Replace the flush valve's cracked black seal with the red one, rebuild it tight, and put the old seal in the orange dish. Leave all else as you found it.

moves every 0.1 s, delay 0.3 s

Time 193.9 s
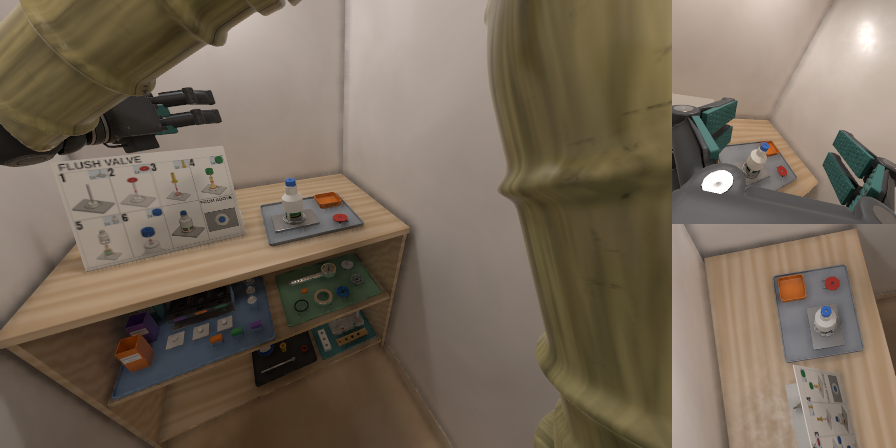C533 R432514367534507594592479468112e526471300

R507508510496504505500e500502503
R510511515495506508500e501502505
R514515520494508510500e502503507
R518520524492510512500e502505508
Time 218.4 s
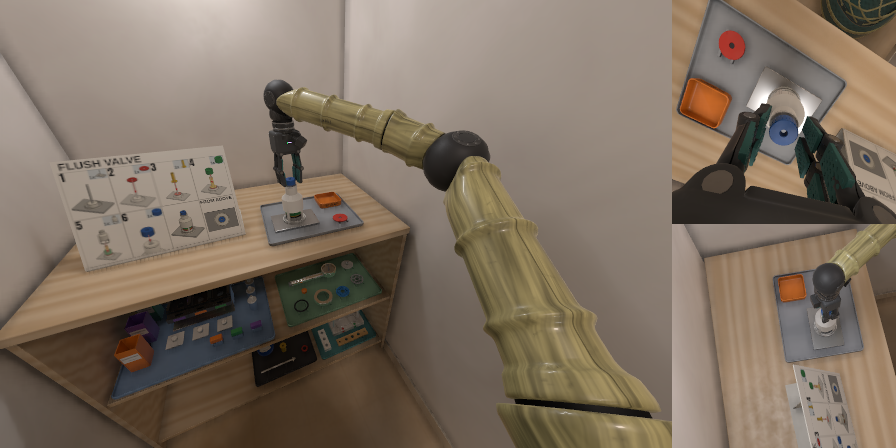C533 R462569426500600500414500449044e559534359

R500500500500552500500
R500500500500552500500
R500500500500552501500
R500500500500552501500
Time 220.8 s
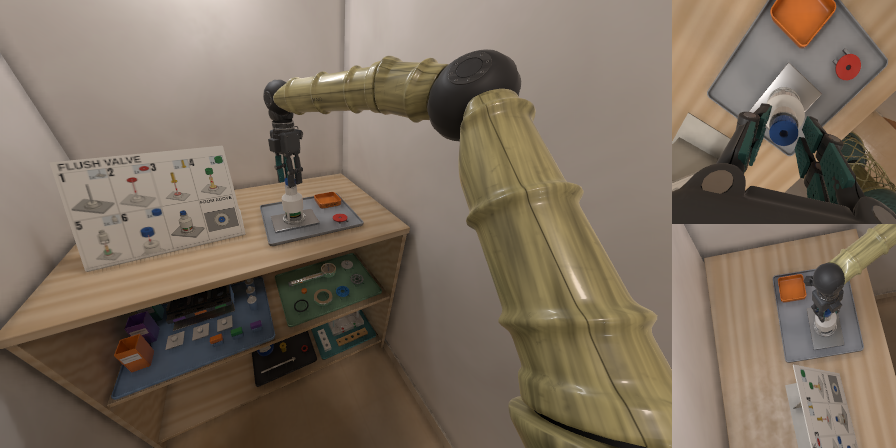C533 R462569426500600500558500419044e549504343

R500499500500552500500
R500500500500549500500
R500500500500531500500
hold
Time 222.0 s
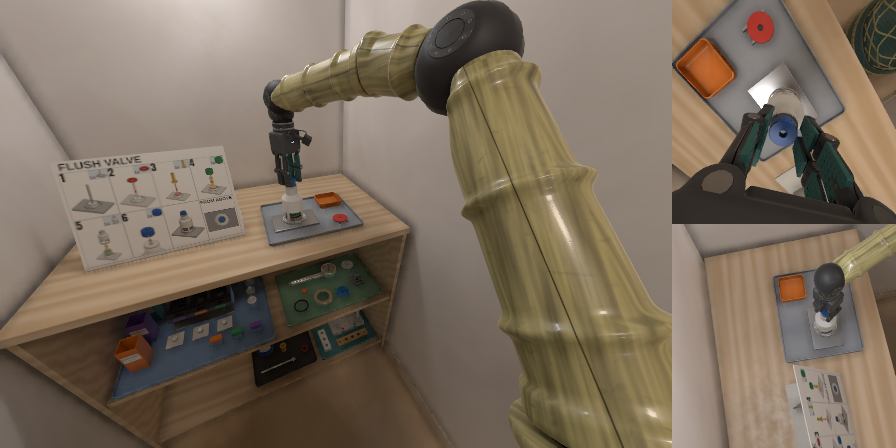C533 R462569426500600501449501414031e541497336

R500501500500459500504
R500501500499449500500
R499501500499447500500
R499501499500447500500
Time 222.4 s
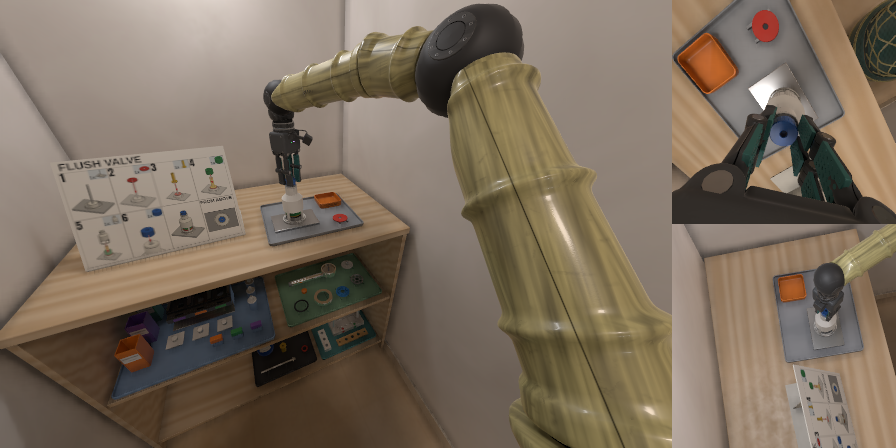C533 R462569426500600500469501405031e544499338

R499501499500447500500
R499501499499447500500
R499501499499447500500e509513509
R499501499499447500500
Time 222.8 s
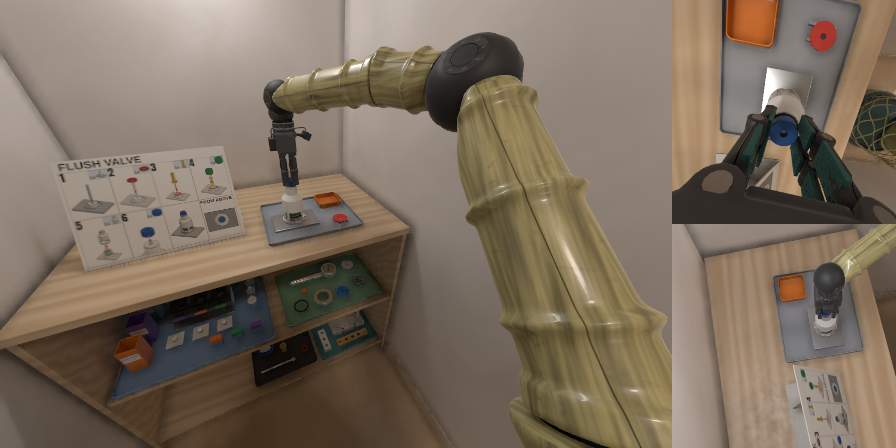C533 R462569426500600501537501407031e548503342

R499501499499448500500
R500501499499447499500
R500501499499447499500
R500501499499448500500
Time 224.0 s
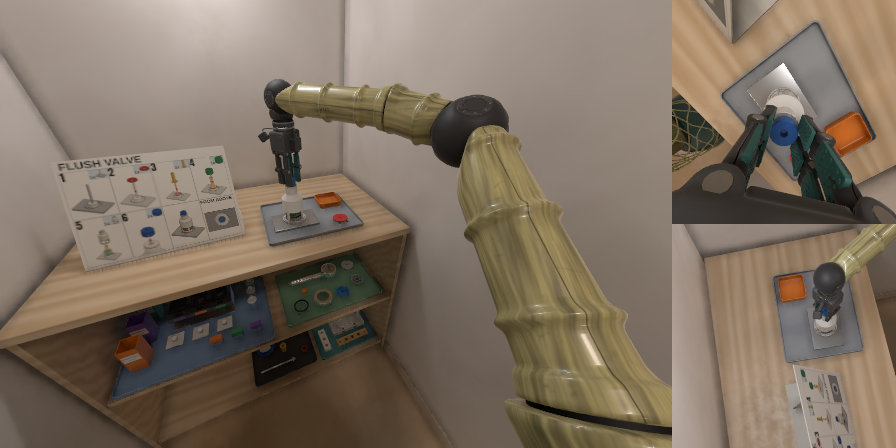C533 R462569426500600500531500595031e558522354

R500501500499448500500
R500501500500447499500
R500501500500447499500
R500501500500448499500
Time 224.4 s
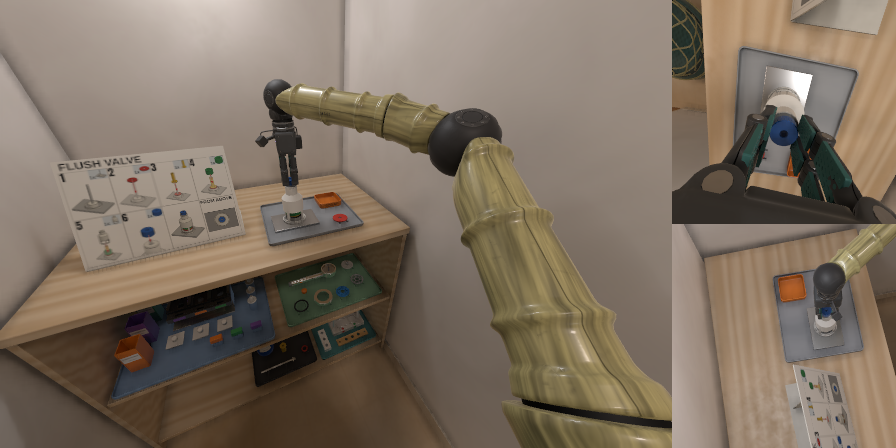C533 R462568426500600500454500589031e559527356

R500501500500448500500
R500501501499447499500
R500501501500447499500
R500501501500448499500
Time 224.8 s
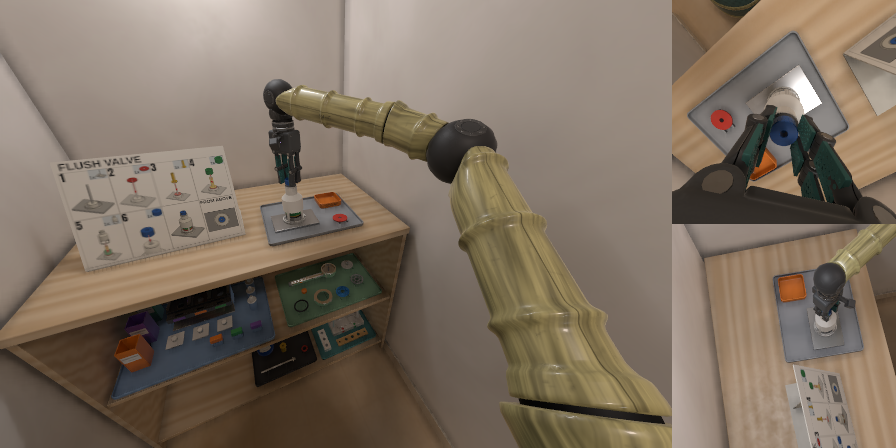C533 R462568426500600500405500530031e560531358

R500501501500451500500
R500501500500469500500
hold
hold
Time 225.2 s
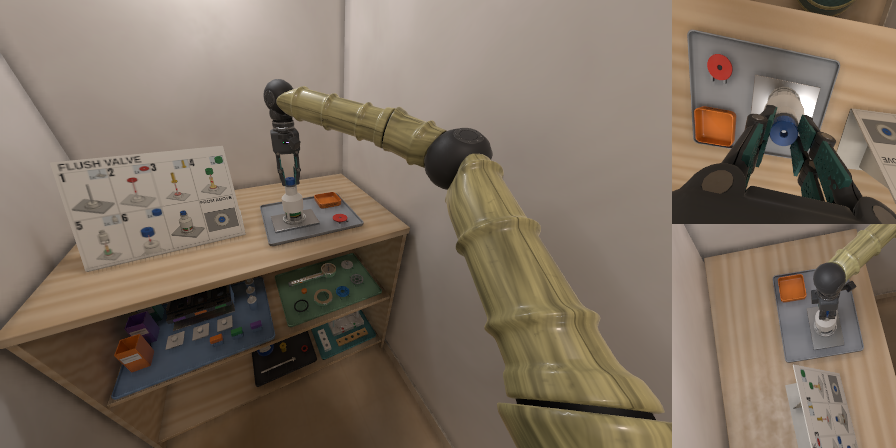C533 R462568426500600500411500455031e559535359

hold
R499501500500501500512
hold
R499500500500504500500
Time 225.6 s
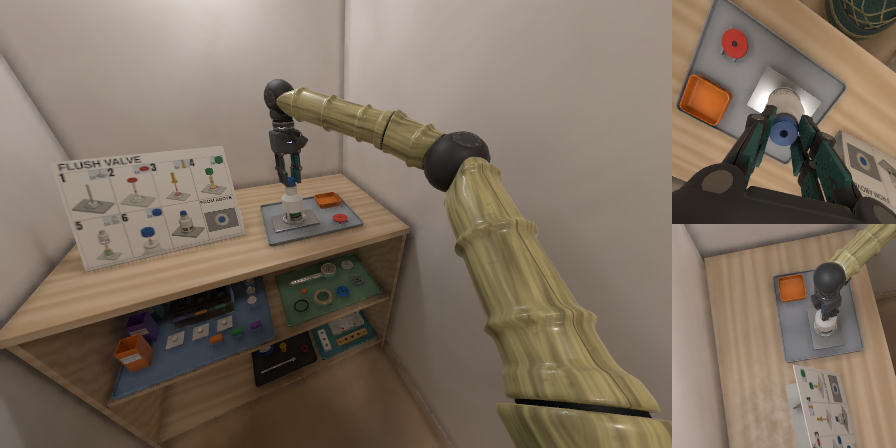C533 R462568426500600500421500439031e560535359

R500499500500509500500
R500499500500525500500
R500500500500542500500
R500499499500551500500
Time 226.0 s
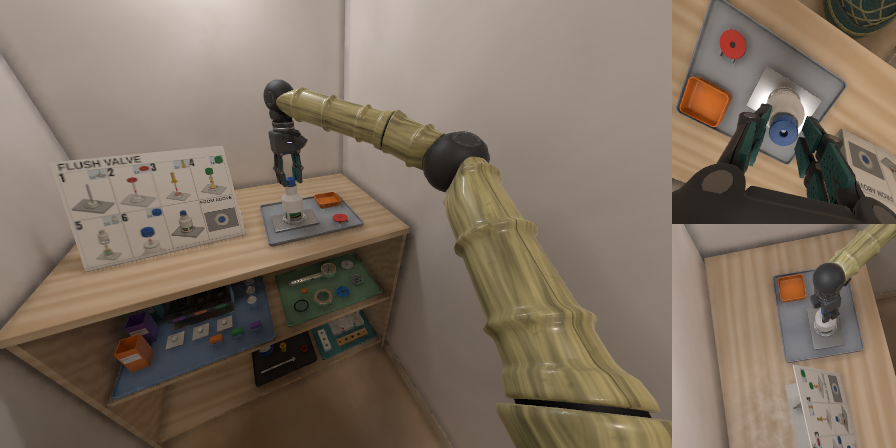C533 R462569426500600500417500445043e559535359

R500499499500552500500
R500500500500552500500
R500500500500552500500
R500499500500553500500
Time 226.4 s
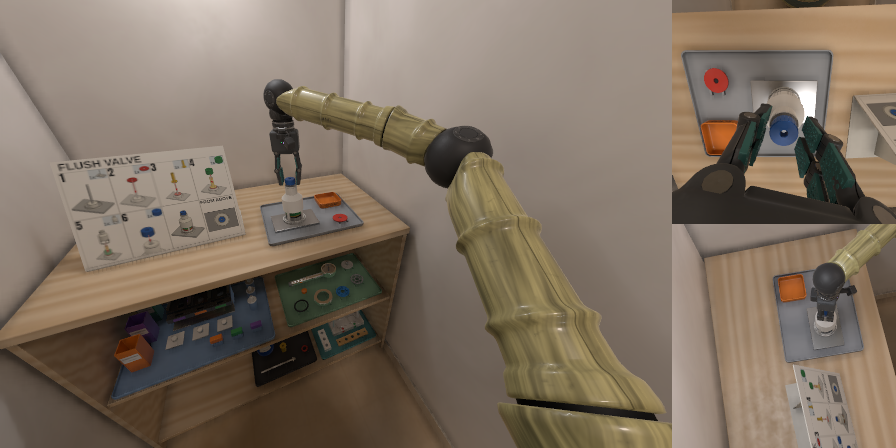C533 R462568426500600500401500510043e559532358

R500499500501552500500
R499500499501552500500
R499500499500552501500
R500499500500552501500
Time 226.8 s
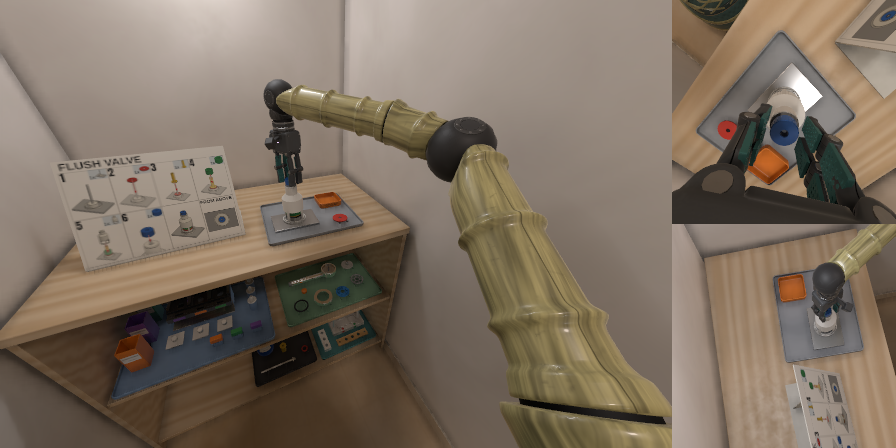C533 R462569426500600500437500577043e559527356

R501499500500552500500
R500499499500552500500
R499500499500552500500
R500500500500552500500e496485492
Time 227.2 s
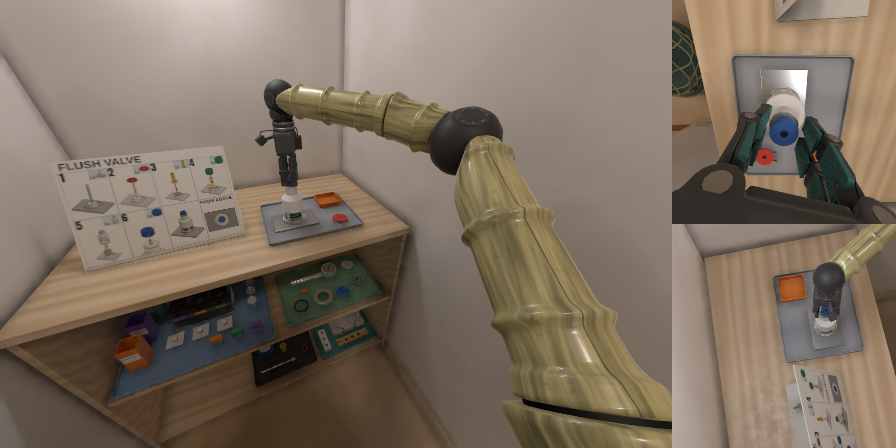C533 R462568426500600500509500600043e558523354

R500499500501552500500
R500499500501552500500
R500499500500552501500
R500500500500552501500
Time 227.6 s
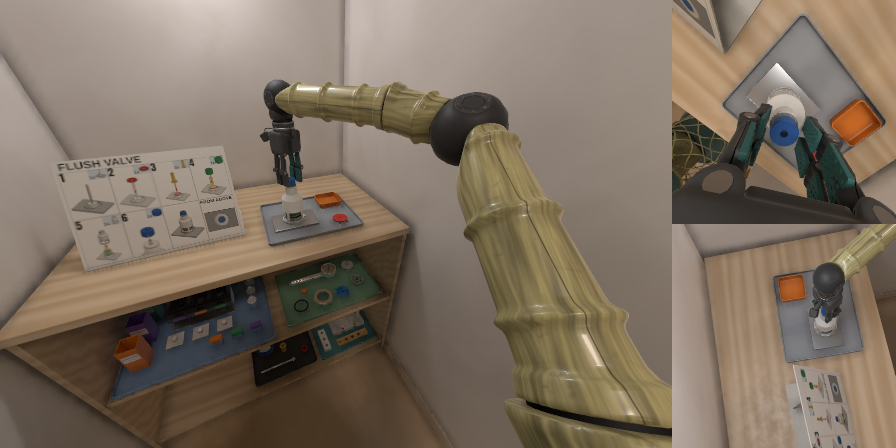C533 R462569426500600500570500571043e557519352

R500499499500552500500
R499499499500551500500
R500499500500552500500
R501500500500552500500
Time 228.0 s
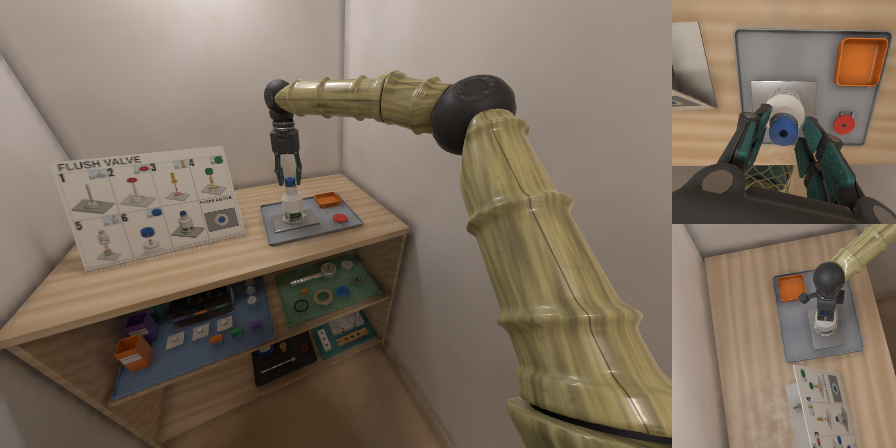C533 R462569426500600500600500502043e555513349

R500500500501552500500
R499499500501552500500
R500499499500552500500e487485488
R501499500500552500500
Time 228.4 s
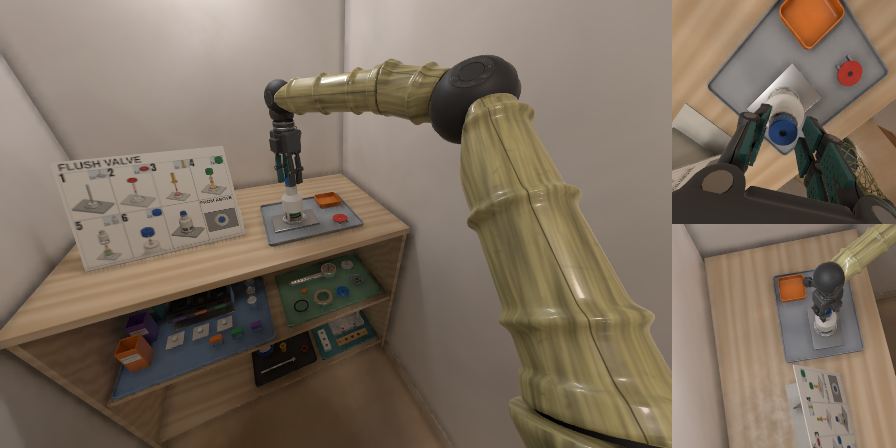C533 R462569426500600500565500424043e551506344

R500499500500551500500
R500499500500552500500
R500500500500549500500
R499500499500530500500
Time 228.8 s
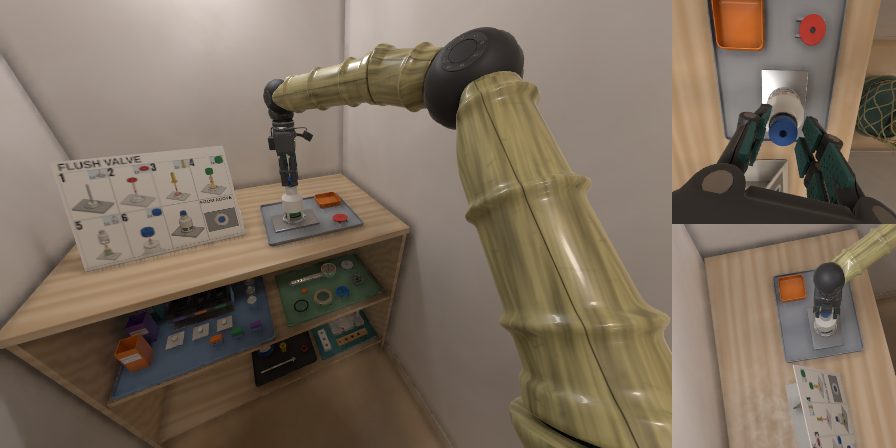C533 R462568426500600500494500400043e545500339

R500500500501511500500
hold
hold
R499499499500499500484
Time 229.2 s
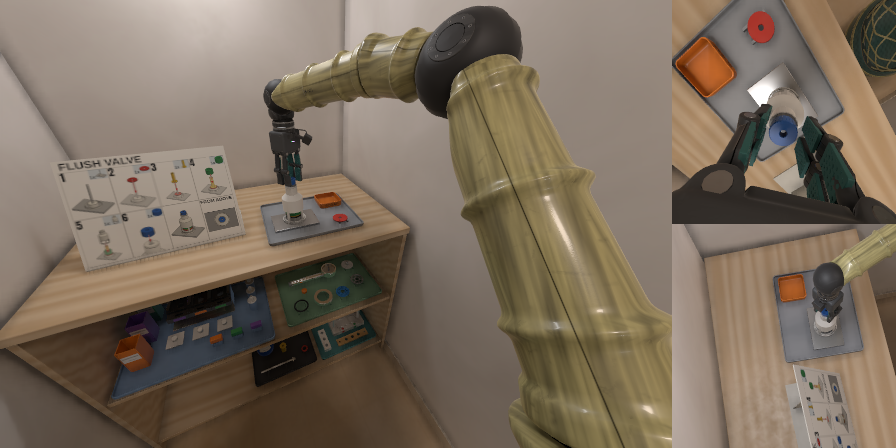C533 R462569426500600500449500414043e541497336

hold
hold
hold
R500500500500496500500
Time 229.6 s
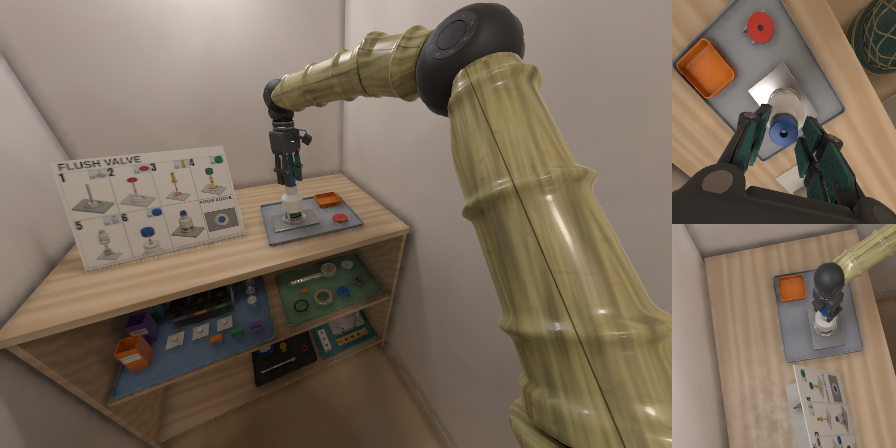C533 R462568426500600500449500414031e542497336

R500501500500479500493
R500501500500460500504
R500501500500450500500
R499502499500448500500
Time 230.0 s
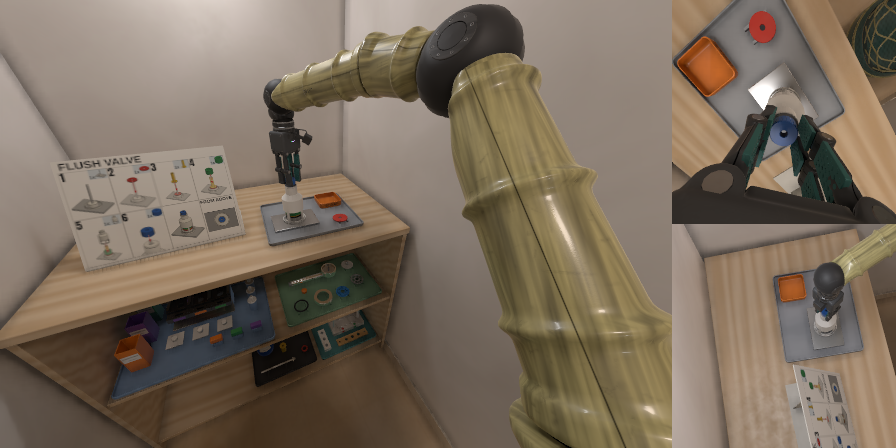C533 R462568426500600500461501408031e543498337

R499502499500449500500
R499502499499448500500
R499502499499448500500e509513510
R499502499500448500500
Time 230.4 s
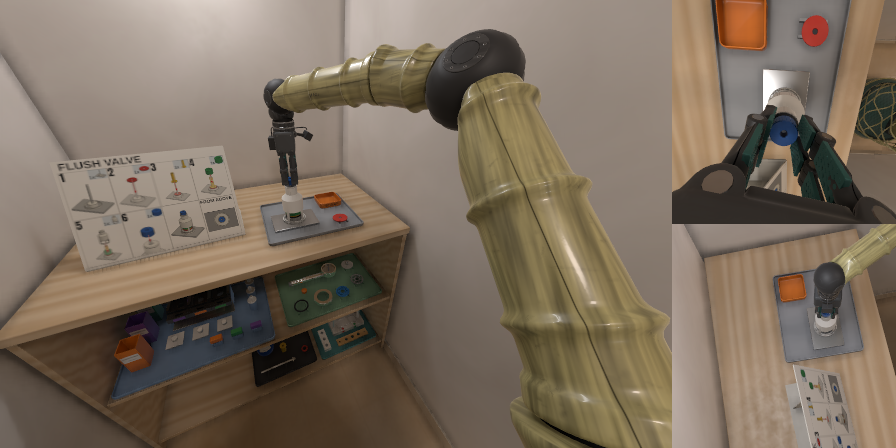C533 R462568426500600501534501406031e549503342

R499502499500449500500
R500502499499449499500
R500502499499448499500
R500501499499452500500
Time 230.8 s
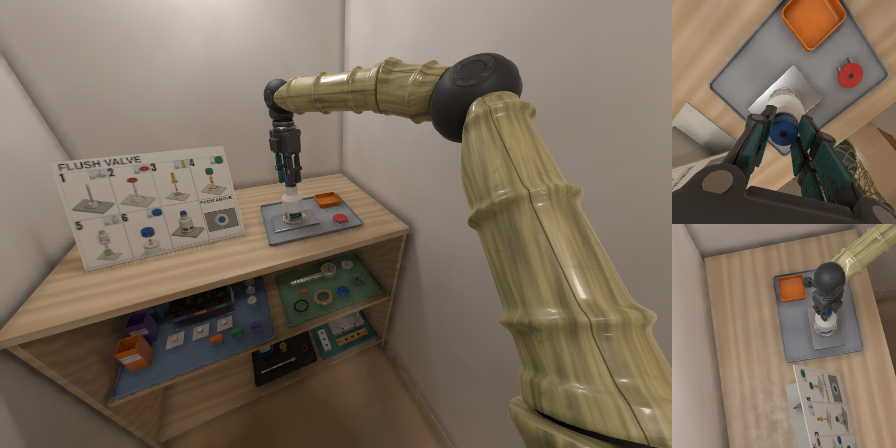C533 R462568426500600501590501456031e553509346

R500498499499469500500
R500496499
R499496499
R500498499
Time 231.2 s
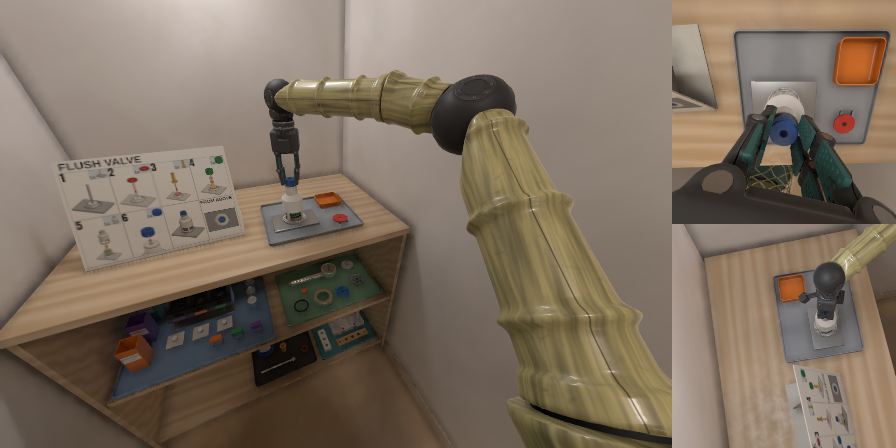C533 R462568426500600500598501518031e555514349

R500499499500500500500
hold
R500498499
R500493500
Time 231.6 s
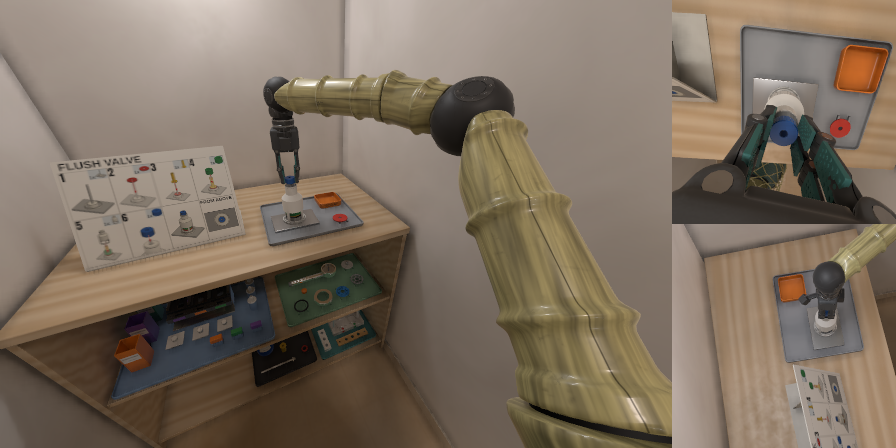C533 R462567426500600500598500520031e555514349

R499486500
R494478504500501500500
R487476510500503500500
R476488519500504500500
R466503527501504499500
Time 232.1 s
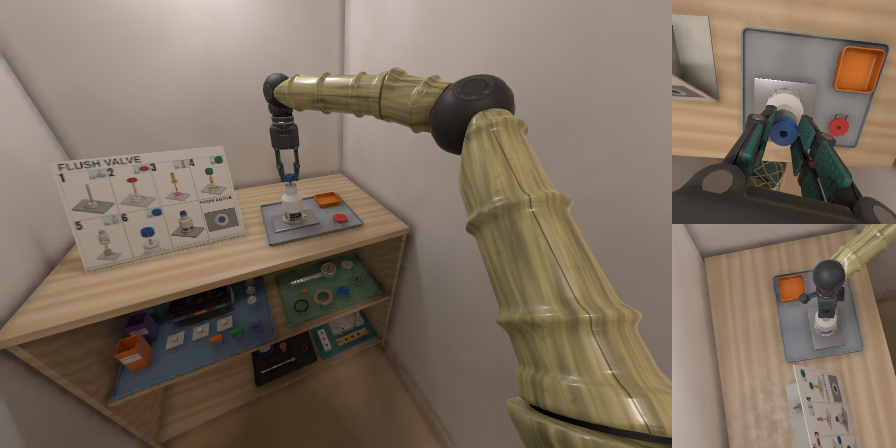C533 R462563426500600500598500519031e552513348

R462515531501504499500
R463521529501504500500
R470530523501505500500
R478540518501505500500
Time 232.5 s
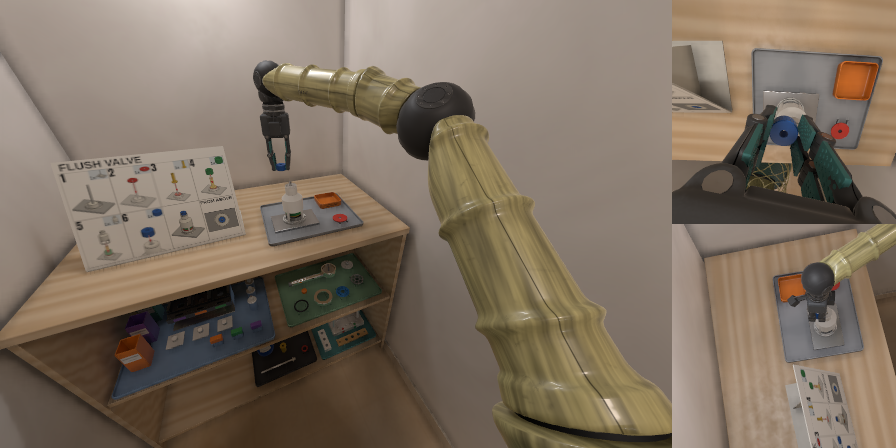C533 R450559435500600499599500514031e530521350

R486547512502505500500
R494550506501504500500
R499550501501504500500
R500550500500504500500
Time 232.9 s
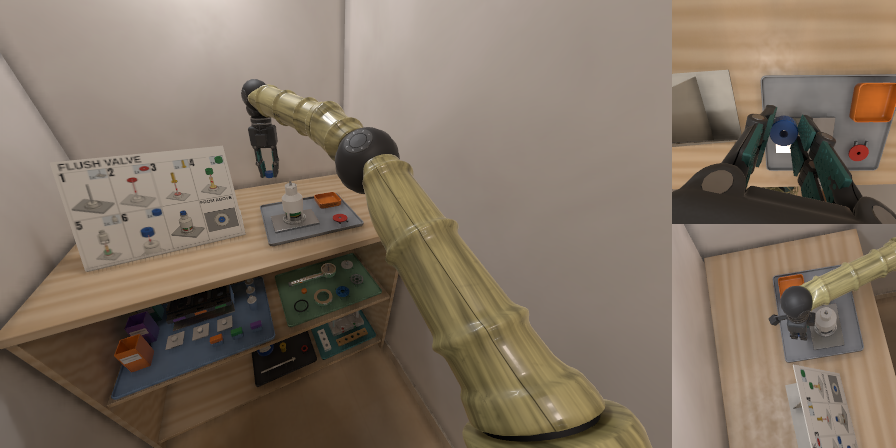C533 R439574444499600499600501507031e513536352

R500543500500503500500
R500534500500502501500
R500524499
R501516500500501500500
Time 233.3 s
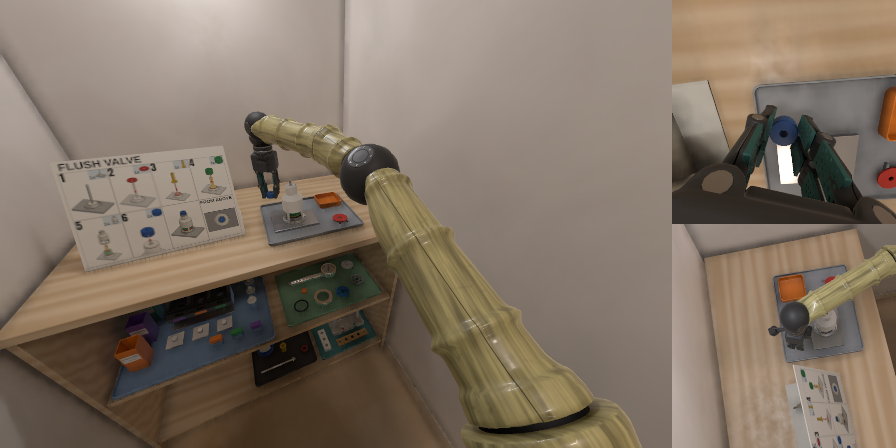C533 R438593445500600500600500502031e518540355

R500508500
hold
hold
hold
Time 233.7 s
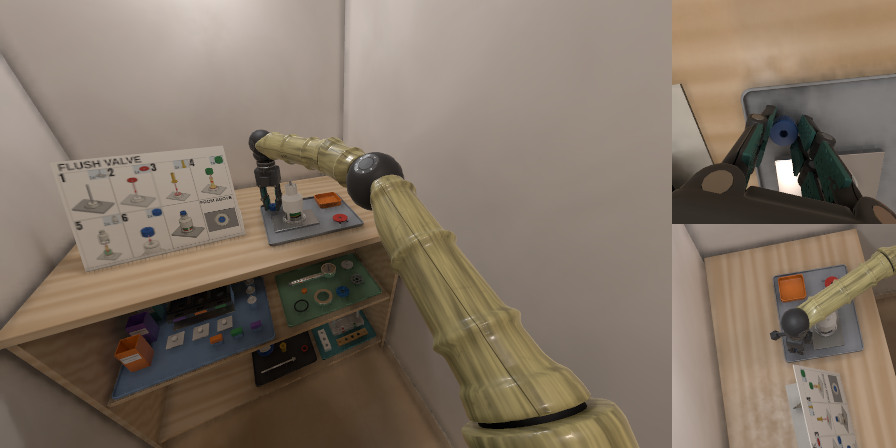C533 R438605445500600500600500499031e520545357

R500500500500500500516
hold
hold
hold
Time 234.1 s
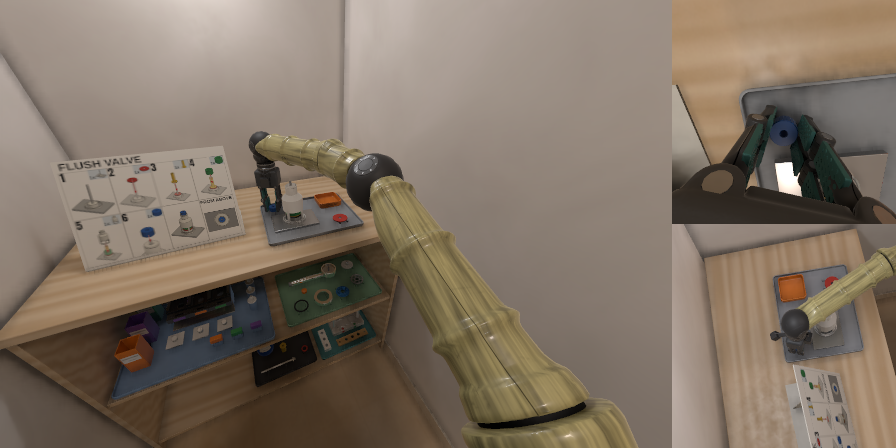C533 R438605445500600500600500499031e520545357

R500498500
R500488500
R500475500502500500500e498485495
R500462500506500500500e504472492
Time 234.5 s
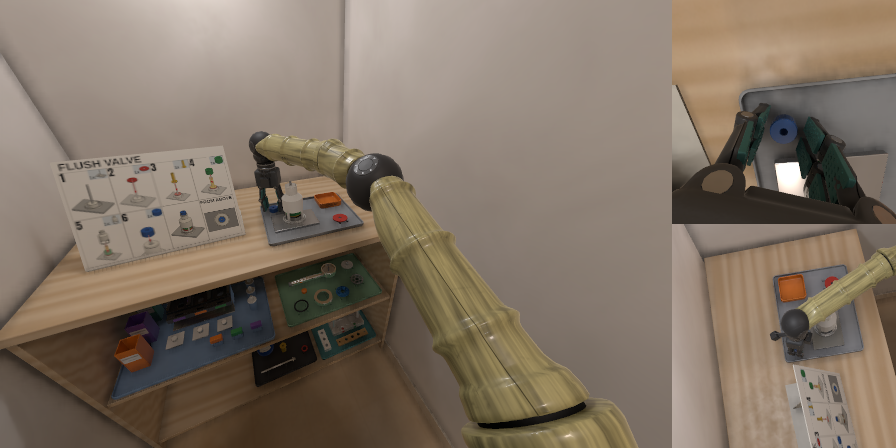C533 R438605445500600500600500499047e520545357

R500452500511500500500
R500448500513500500500
R500448500513500500500
R500448501514500500500
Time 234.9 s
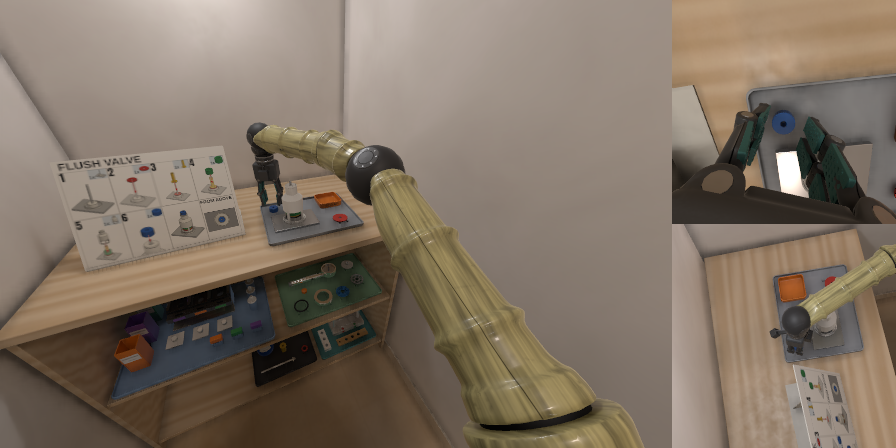C533 R438596445500600504600500499047e521539355

R502449499515500500500
R507454491516500500500
R513463481517500500500
R522479471516500500500
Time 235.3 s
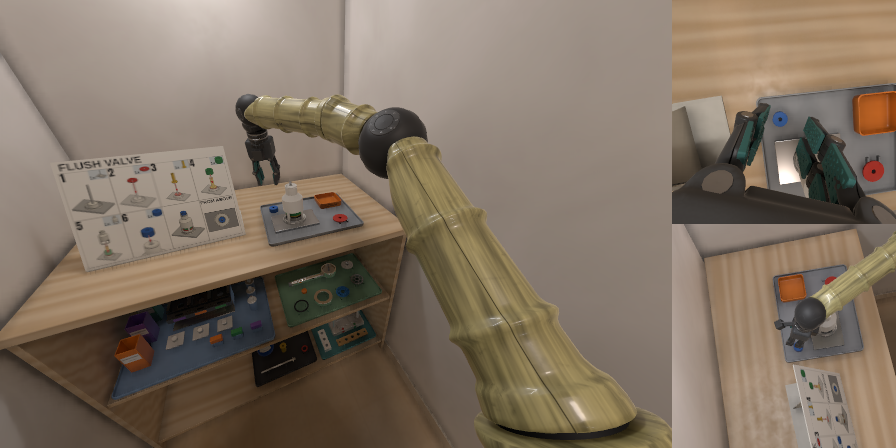C533 R438571446500596526600500499047e528518348

R526494464515500500500e544452469
R528504461514500500500
R528507459513499500500
R529509461513499500500
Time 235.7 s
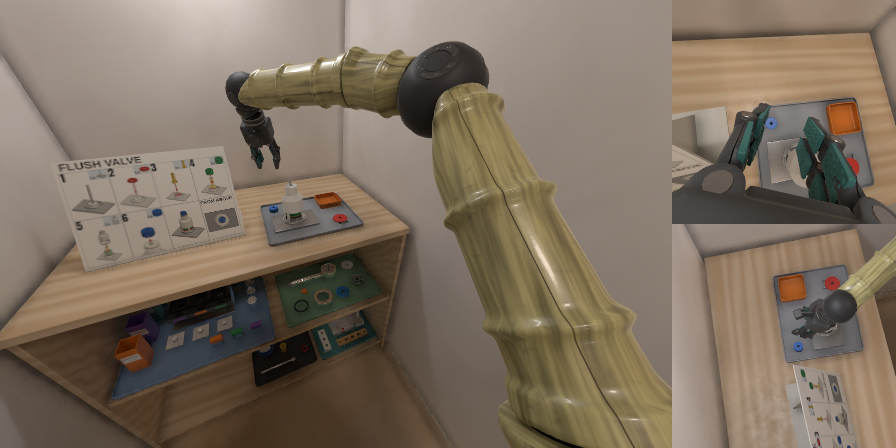C533 R445558437500587549600500499047e545497337

R527511466513500499500
R519512479511501499500
R510511494508501499500
R505509502
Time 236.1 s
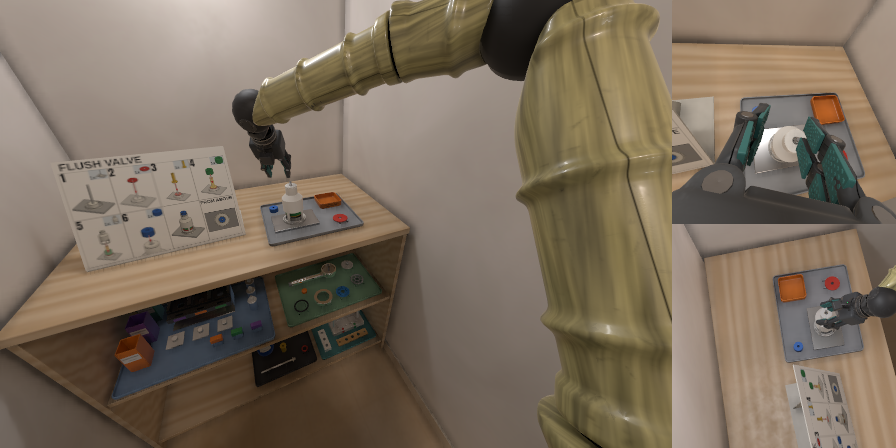C533 R457561420500574567600501500047e557481322

R501504501501500500500
hold
hold
R500506507499500500516
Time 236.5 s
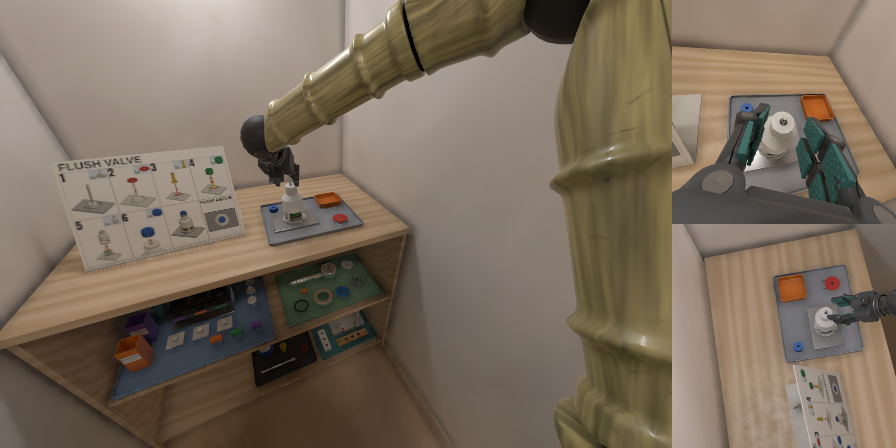C533 R462565417501567574600500499047e557479318

R500513514
R500519519
R500519520
R499516517
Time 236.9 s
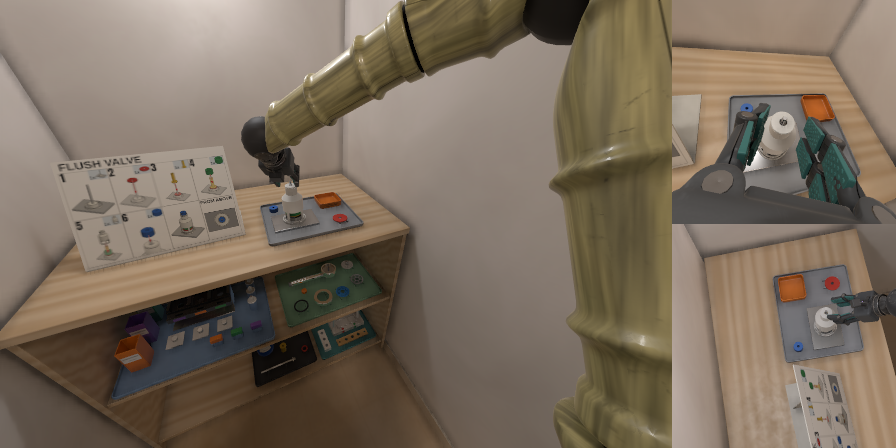C533 R462567419500567574600501499047e557481321

R500511513
R500506507
hold
hold
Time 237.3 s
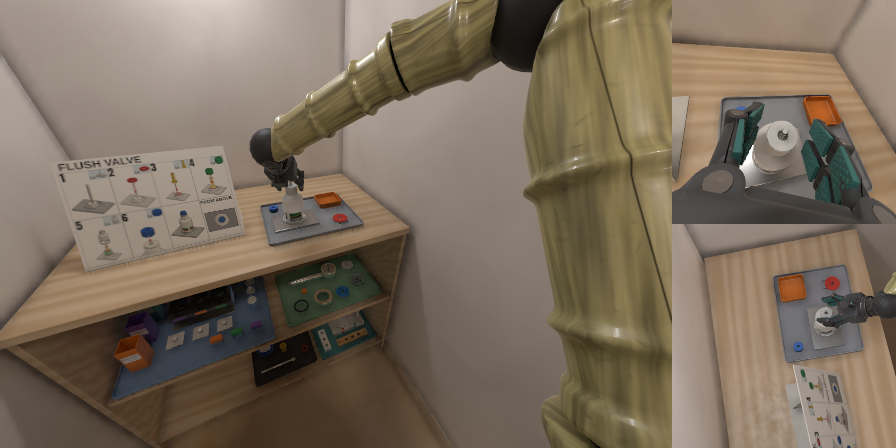C533 R462574427500567574600500499063e554485326

R500500499501500499471
hold
R499500500500500500500
R500499500
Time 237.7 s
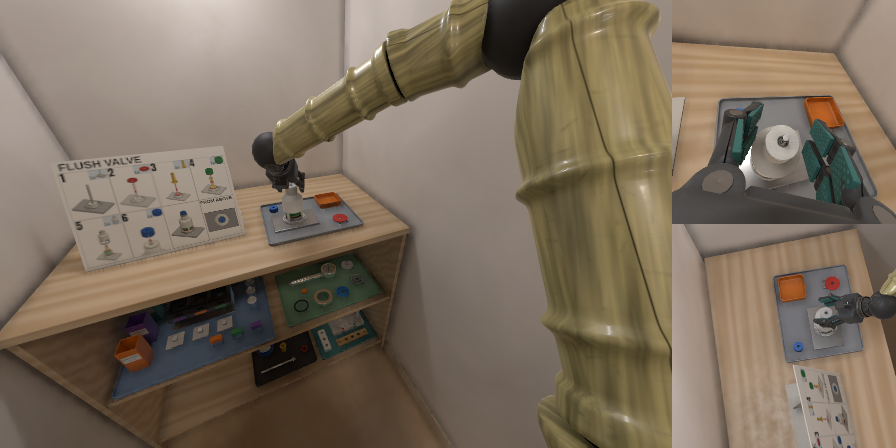C533 R462575428500567574600500499063e554486327

R500497500
R500487499500500500491
R500476499
R500464500
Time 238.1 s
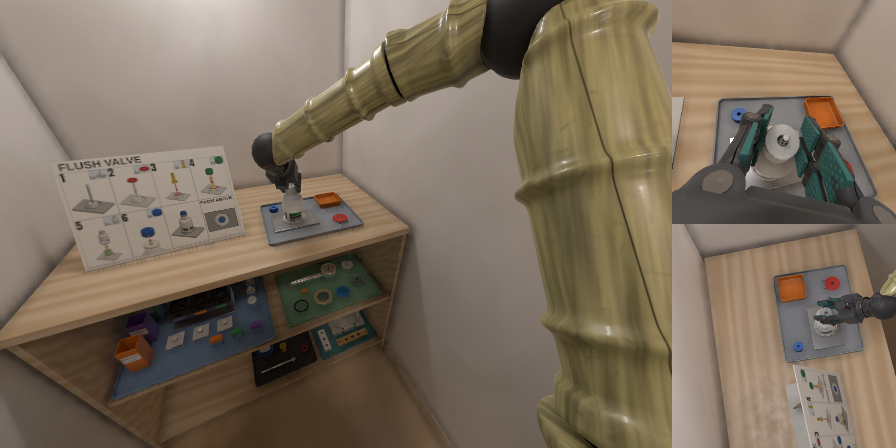C533 R462575428501567574600500499039e554486326

R499458500
R499454500
R500453500
R500453500
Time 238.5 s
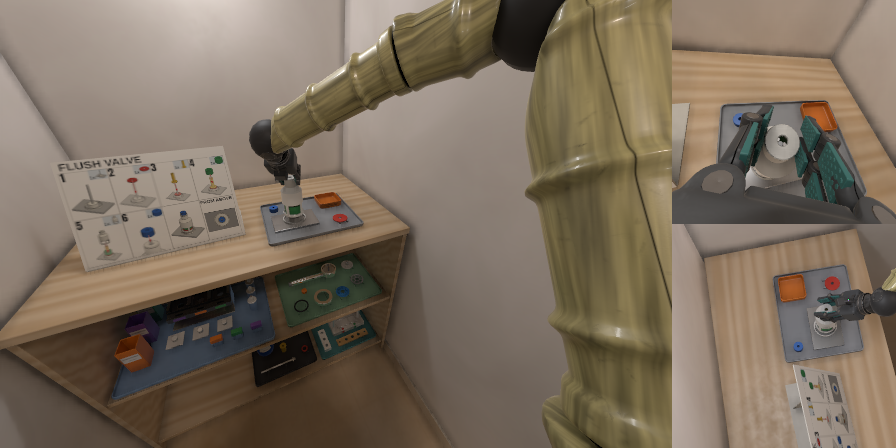C533 R462564428500567574600500499039e557482323

R500454501
R499456503500502500500e496492490
R499461509501505500500
R495478524501507500500
